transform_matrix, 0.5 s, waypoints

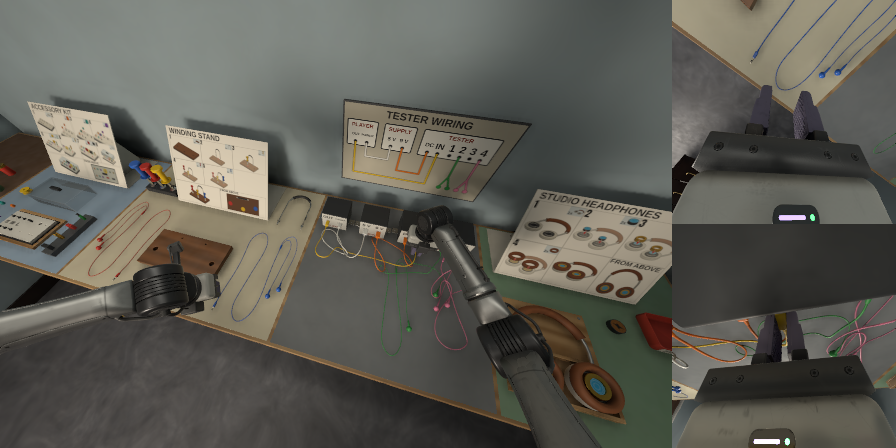R 613 -281 50, 0 0 -100, -27 -96 0, 11. L 423 322 179, 30 7 -95, 26 -97 1, 30. Base. Head 0 54. Camera 233 0 736, 58 0 -81, 0 -100 0
right matrix: 0.964 -0.266 0.002 0.613 -0.266 -0.964 -0.003 -0.281 0.003 0.003 -1.000 0.050; gripper: 0.011
left matrix: 0.918 0.257 0.302 0.423 0.247 -0.966 0.069 0.322 0.309 0.011 -0.951 0.179; gripper: 0.030
base: 0.000 0.000 0.000
head: -0.001 0.950

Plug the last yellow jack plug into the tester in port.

right matrix: 0.964 -0.265 0.003 0.628 -0.265 -0.964 -0.003 -0.285 0.003 0.003 -1.000 0.051; gripper: 0.000
left matrix: 0.923 0.257 0.288 0.423 0.249 -0.966 0.063 0.322 0.294 0.014 -0.956 0.179
